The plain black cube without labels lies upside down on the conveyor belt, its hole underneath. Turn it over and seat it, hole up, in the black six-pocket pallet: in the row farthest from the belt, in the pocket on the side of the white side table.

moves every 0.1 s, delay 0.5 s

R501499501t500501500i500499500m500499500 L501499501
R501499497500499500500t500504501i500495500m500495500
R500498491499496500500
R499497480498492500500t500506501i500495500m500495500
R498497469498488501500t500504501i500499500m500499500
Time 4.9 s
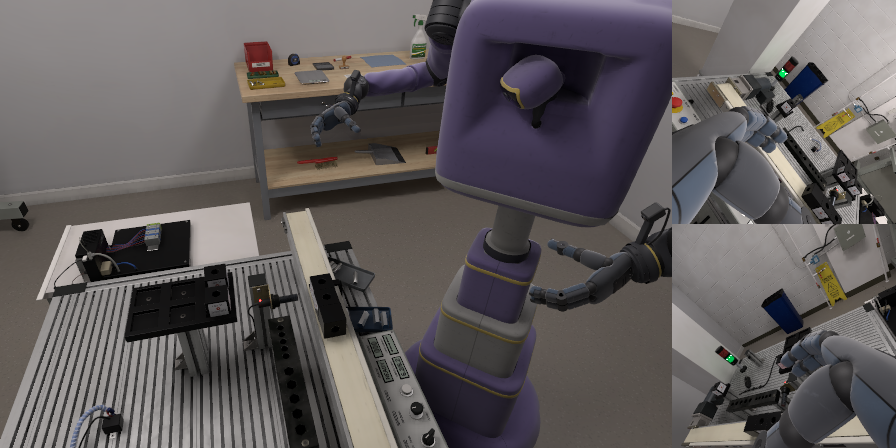C536 R502619507524530408404521482083t517489604i526592607m507592607e579603588 L588621382421524556547465581083t517511604i526408607m507408607e688623425

R498496458499484501500t500510502i500495501m500498501
R498495448500480501500t500502500i500499500m500499500
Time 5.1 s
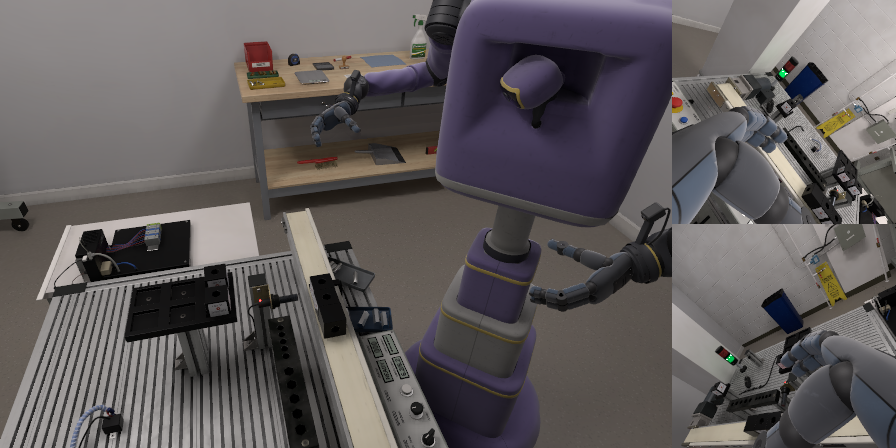C536 R502619507525530408404521481083t517491605i526590607m507590607e579603588 L588621382421524556547465581083t517511604i526408607m507408607e688623425

R500494444502477501500t500507501i500495500m500497500
R501492444504476502500t500511501i500491500m500496500
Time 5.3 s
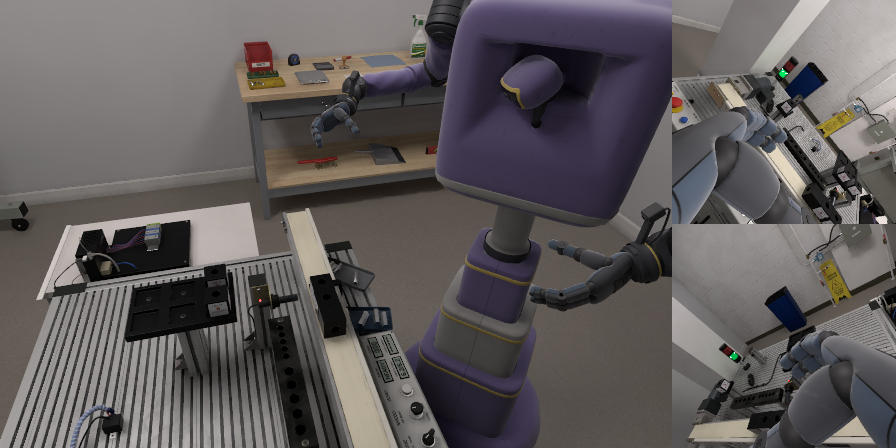C536 R502619503530528409405521476078t517493605i526587607m507587607e575604588 L588621382421524556547465581083t517511604i526408607m507408607e688623425

R502491448507476503500t500498500i500500499m500501500
R503492454510476504500t500494499i500501500m500501500
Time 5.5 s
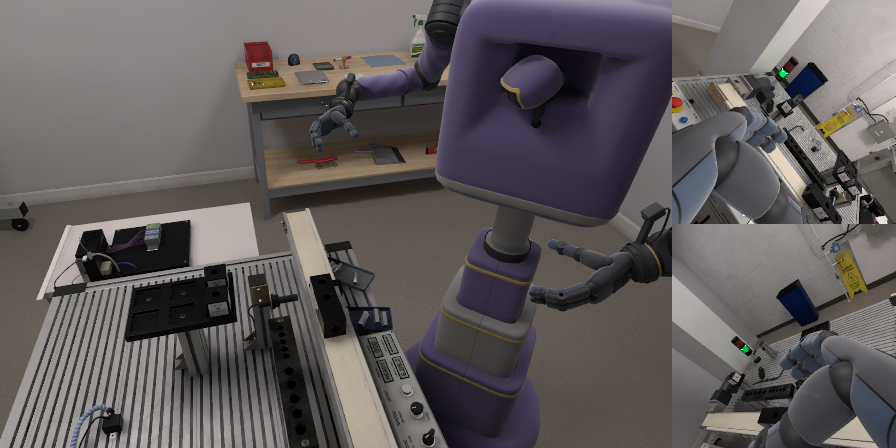C536 R502618494540528413409520465074t517497606i526586607m507586607e565607586 L588621382421524556547465581083t517511604i526408607m507408607e688623425

R503492461512478504500
R502492468514480505500i500501500m500501500e443469464
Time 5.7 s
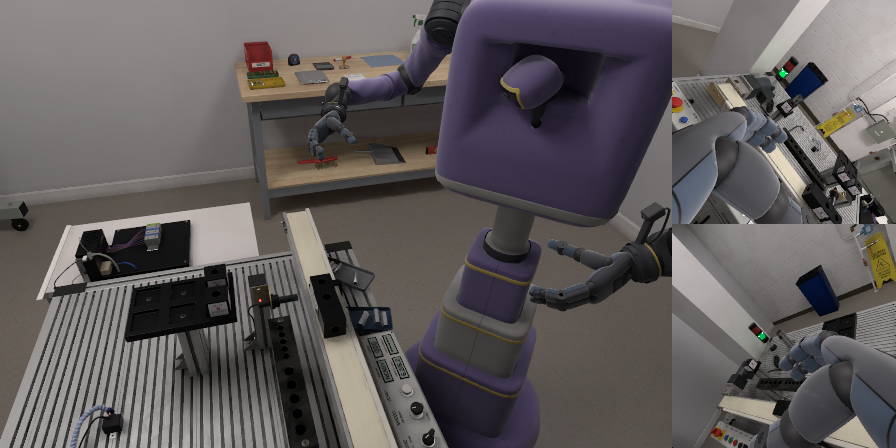C536 R502617482554529421416520450069t517500606i526585607m507585607e550609581 L588621382421524556547465581083t517511604i526408607m507408607e688623425

R501492475516483506500e450465466
R500492482516486505500e461468468
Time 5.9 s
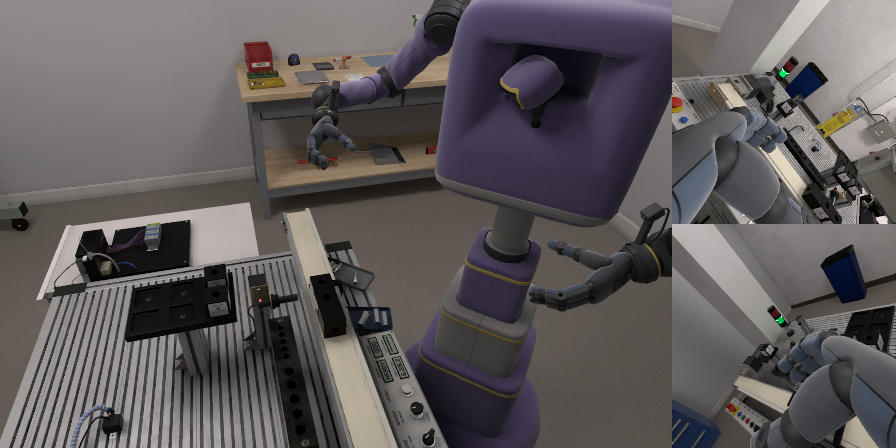C536 R502616470567533434426521436061t517505607i526581607m507581607e534607574 L588621382421524556547465581083t517511604i526408607m507408607e688623425

R499493487515488505500e473478468
R497492489516489506500
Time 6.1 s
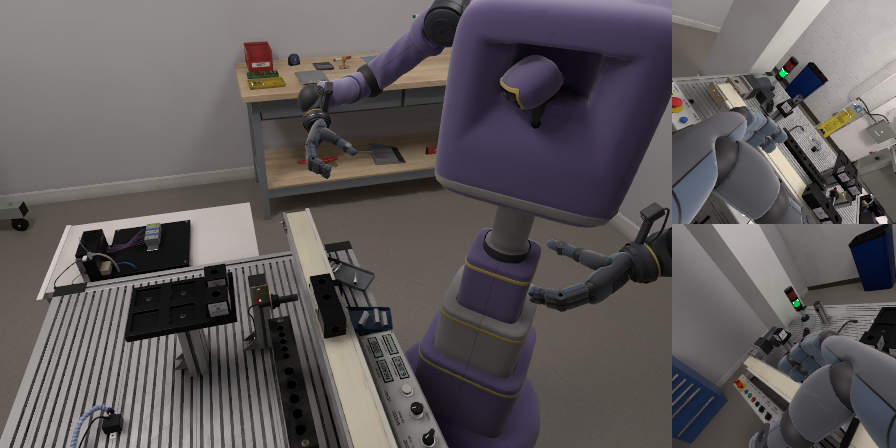C536 R503615462576540449438525426069t517499606i526583607m507583607e521603566 L588621382421524556547465581083t517511604i526408607m507408607e688623425

R496491490518490506500
R495488490520491507500
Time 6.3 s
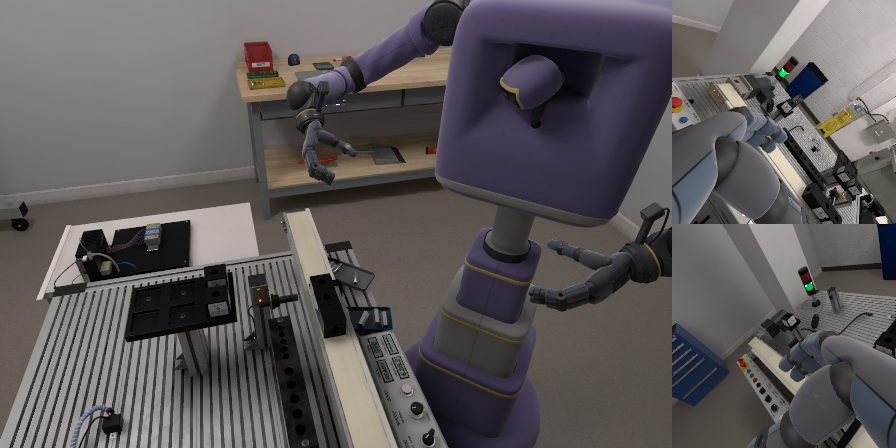C536 R503613456580549466447532421071t517497606i526584607m507584607e509595558 L588621382421524556547465581083t517511604i526408607m507408607e688623425

R493484488521492509500
R491480484521494511500
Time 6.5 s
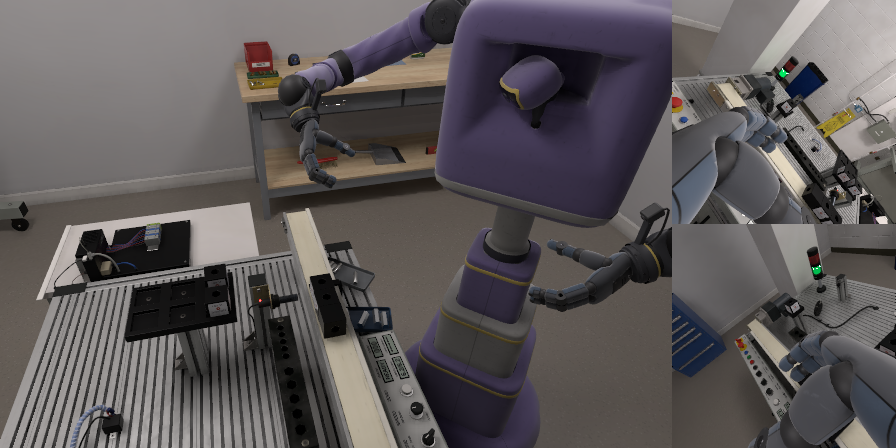C536 R503612453581555479453539421071t517497606i526584607m507584607e503590552 L588621382421524556547465581083t517511604i526408607m507408607e688623425

R490475478520497514500
R490470472518499517500
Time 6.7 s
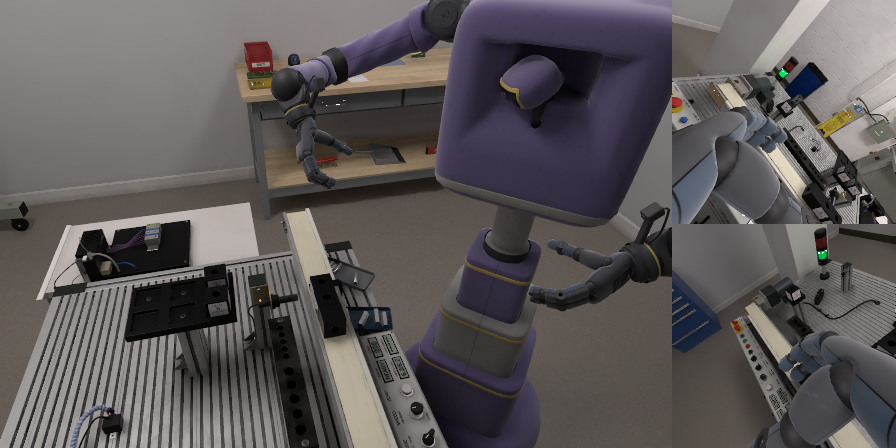C536 R501611452580560493457548423071t517497606i526584607m507584607e500588543 L588621382421524556547465581083t517511604i526408607m507408607e688623426

R491465466517501519500
R494464464516502521500e506460441
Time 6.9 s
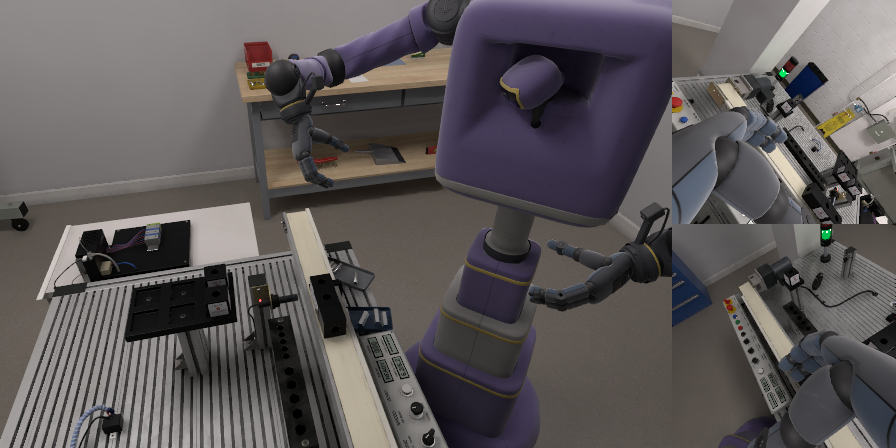C536 R499609450576565508459557429071t517497606i526584607m507584607e497586533 L588621382421524556547465581083t517511604i526408607m507408607e688623426

R498462465514503523500e508449448
R501461468513503524500e513445455
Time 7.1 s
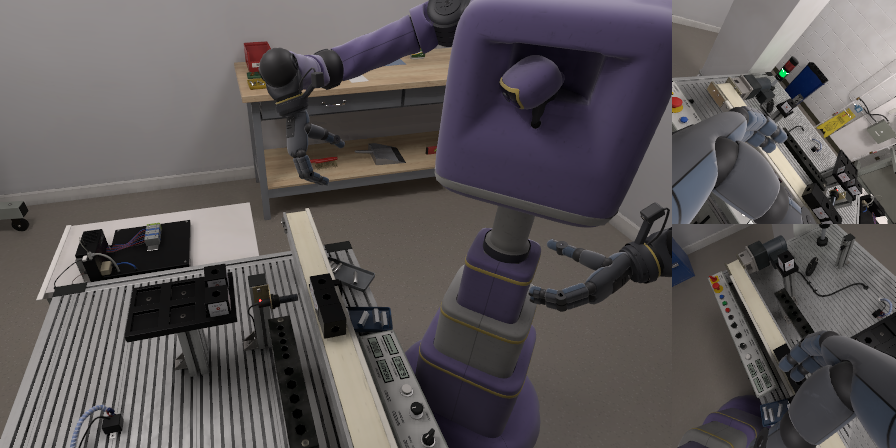C536 R497604445569569520455563437071t517497606i526584607m507584607e496582521 L588621382421524556547465581083t517511604i526408607m507408607e688623426

R504460472512503524500e519444458 Le499501498
R508461477511503524500e524446463
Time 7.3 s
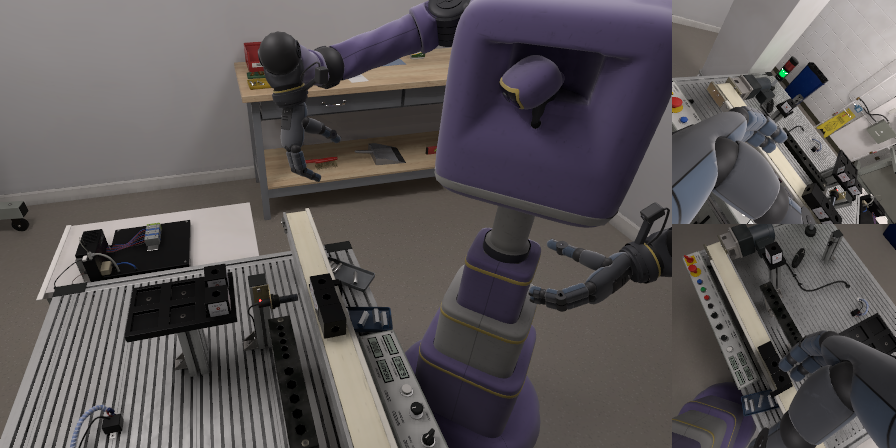C536 R494597438560575529446564446071t517497606i526584607m507584607e496576507 L588621382421524556547465581083t517511604i526408607m507408607e688623426

R511458480510503525500e530444465
R514457482510503525500e537448470
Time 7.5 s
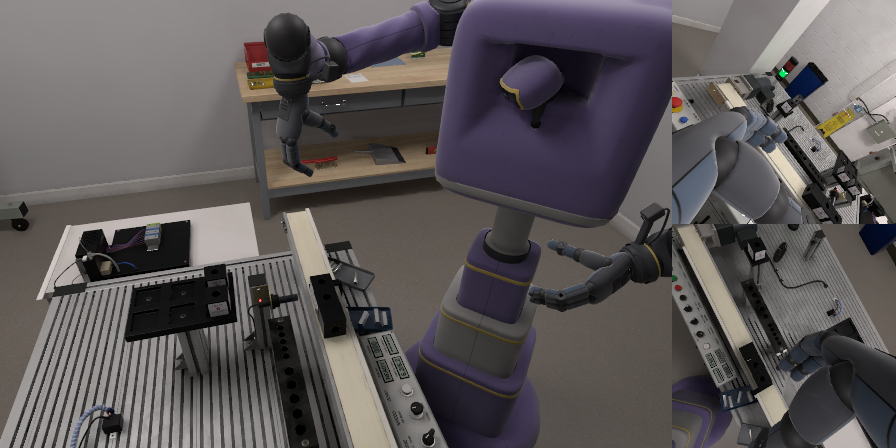C536 R493592432551579535437562452071t517497606i526584607m507584607e497571501 L588621382421524556547465581083t517511604i526408607m507408607e688623426

R516456485508504525500e542453471
R518456487506503524500e544459475
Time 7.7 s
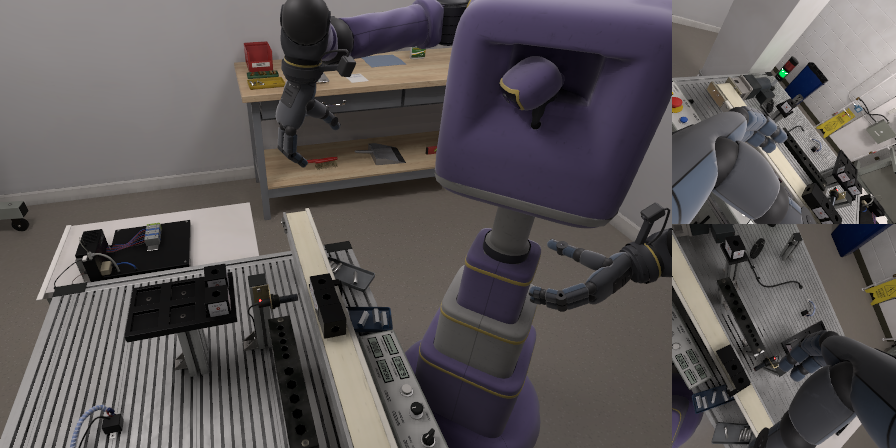C536 R493582424534583544424552461071t517497606i526584607m507584607e502553487 L588622382421524556547465581083t517511604i526408607m507408607e688623425

R517461490504503521500e541469480
R515468493502502516500e534479484
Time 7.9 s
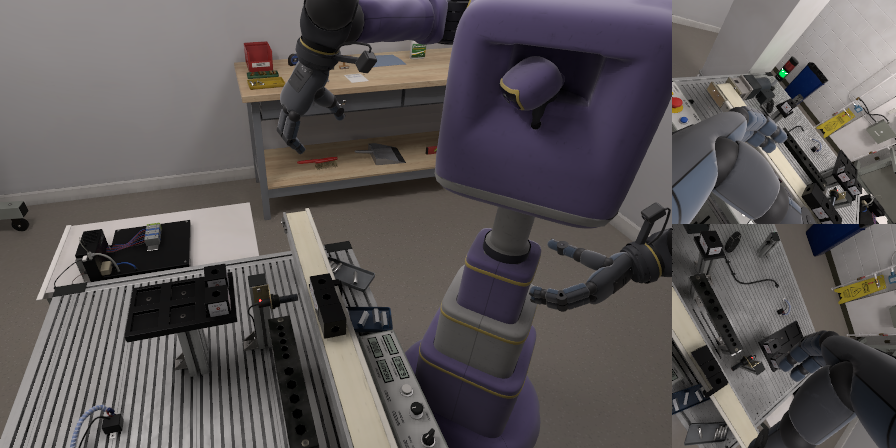C536 R495573420519584550414539467071t517497606i526584607m507584607e508541480 L588621382421524556547465581083t517511604i526408607m507408607e688623425

R510478495501501511500e525489489
R506488498501500507500e516496492
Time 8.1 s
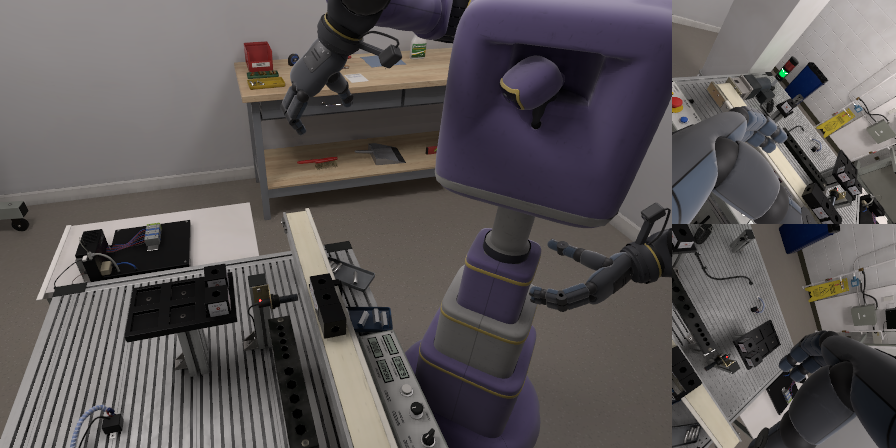C536 R498564416505583555407525471071t517497606i526584607m507584607e517531474 L588621382421524556547465581083t517511604i526408607m507408607e688623425

hold
hold
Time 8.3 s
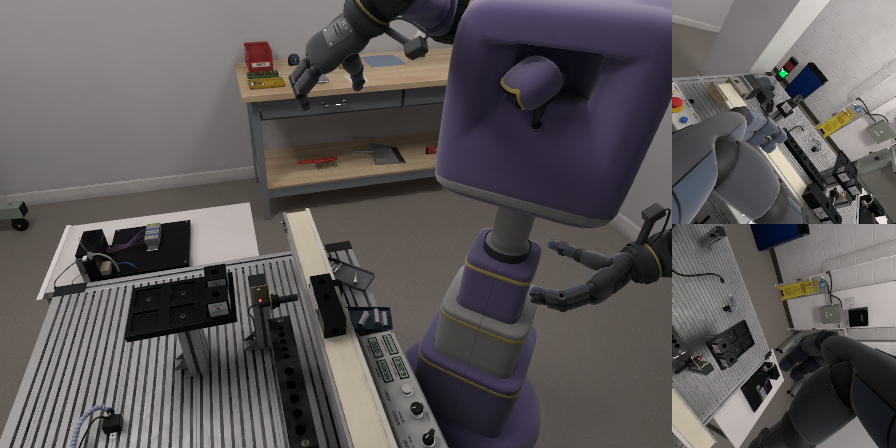C536 R501555413493581558404510474071t517497606i526584607m507584607e525523470 L588621382421524556547465581083t517511604i526408607m507408607e688623426

hold
hold
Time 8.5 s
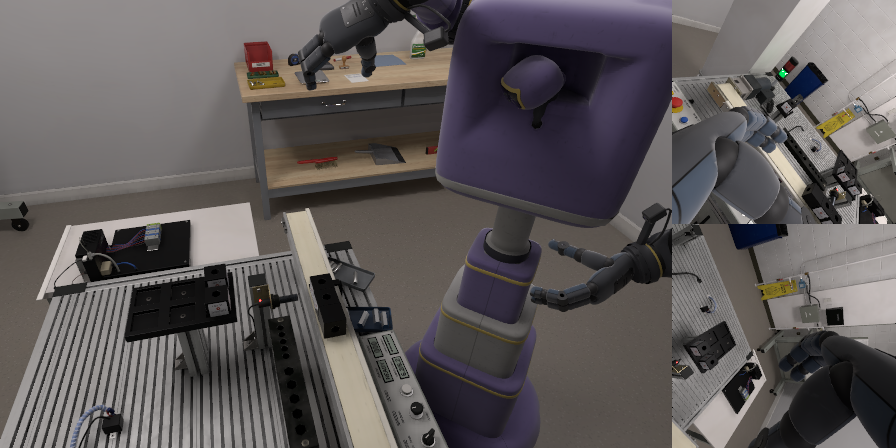C536 R504550412487580559403502475071t517497606i526584607m507584607e531520468 L588621382421524556547465581083t517511604i526408607m507408607e688623426

hold
R501499503
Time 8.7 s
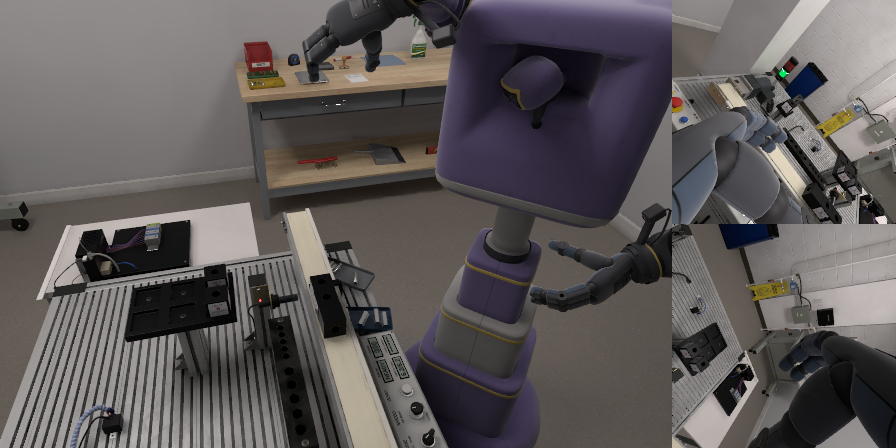C536 R504549411484579559403499475071t517497606i526584607m507584607e532520468 L588621382421524556547465581083t517511604i526408607m507408607e688623426

R501499504
hold
